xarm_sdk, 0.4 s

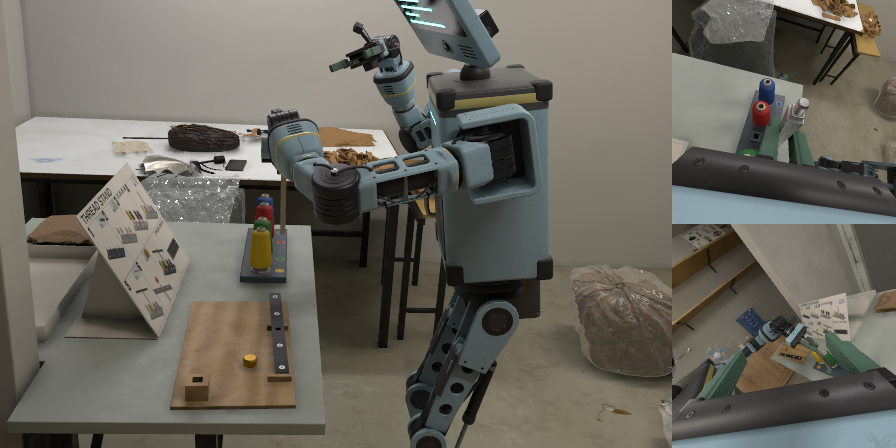R 325 -306 510, 48 87 -13, 77 -49 -41, 110. L 472 -55 255, 8 -72 -68, -99 -12 1, 13. Base. Camera 267 1682 724, 3 -94 -33, -100 -5 5
right.set_servo_cartesian([325.0, -305.8, 509.9, -107.9, -64.5, -12.5])
right.set_gripper_position(850)
left.set_servo_cartesian([472.1, -55.0, 254.7, 179.5, -46.8, -82.8])
left.set_gripper_position(104)
base.move(0.0, 0.0, 0.0)

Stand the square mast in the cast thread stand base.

right.set_servo_cartesian([324.6, -305.6, 510.1, -107.8, -64.5, -12.6])
left.set_servo_cartesian([477.7, -76.4, 253.6, 179.7, -47.1, -83.2])
left.set_gripper_position(0)
base.move(0.0, -0.1, 0.0)
